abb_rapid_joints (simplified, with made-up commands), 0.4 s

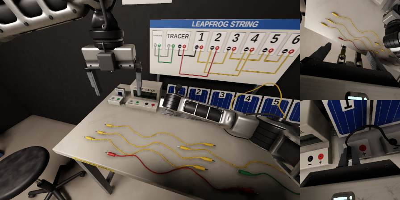R joints 64 26 -77 94 22 -84 82, 585 -121 50, 70 -18 -69, -26 -97 -1, 11. L joints 113 30 -85 100 -67 103 -107, 393 93 276, 0 0 -100, 0 -100 0, 110. Torso joints 433. Base. Head 0 37. Camera 127 0 440, 80 0 -60, 0 -100 0
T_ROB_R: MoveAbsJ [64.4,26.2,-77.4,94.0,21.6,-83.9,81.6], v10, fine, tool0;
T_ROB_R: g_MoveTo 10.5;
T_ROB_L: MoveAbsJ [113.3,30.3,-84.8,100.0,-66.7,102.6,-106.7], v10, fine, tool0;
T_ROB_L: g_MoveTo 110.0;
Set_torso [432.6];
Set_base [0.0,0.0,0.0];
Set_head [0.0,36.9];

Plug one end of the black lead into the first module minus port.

T_ROB_R: MoveAbsJ [64.7,26.1,-77.1,94.3,22.2,-84.7,81.2], v10, fine, tool0;
T_ROB_R: g_MoveTo 0.0;
T_ROB_L: MoveAbsJ [113.4,30.3,-84.7,100.1,-66.7,102.6,-106.6], v10, fine, tool0;
